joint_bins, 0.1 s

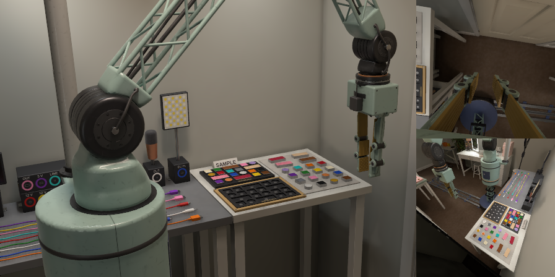R joints -2 40 109 -2 31 4, 756 24 206, -1 -2 -100, 0 -100 2, 40. Torso joints 226. Base. Camera -182 -1168 795, 34 88 -32, 93 -37 -4

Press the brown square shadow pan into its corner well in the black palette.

123 132 122 128 130 133 58 128 128 128 128
